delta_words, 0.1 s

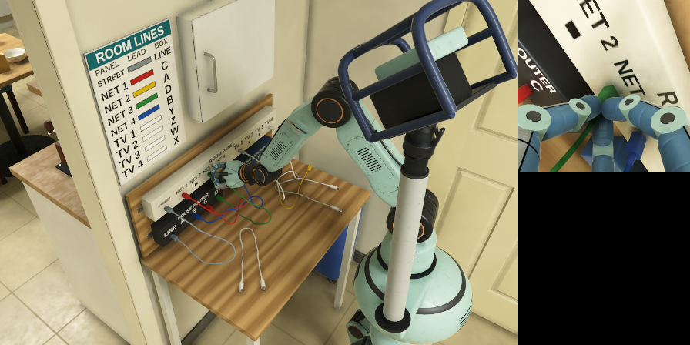R -155 990 1158, -70 50 51, 31 -43 85, 4, tips 0 -11 146, 6 3 145, -11 6 147. Base. Camera 1200, 0 64 76, 100 1 0

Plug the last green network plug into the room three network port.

R right 0 open 16t500489501i512507502m493505500 B500500500
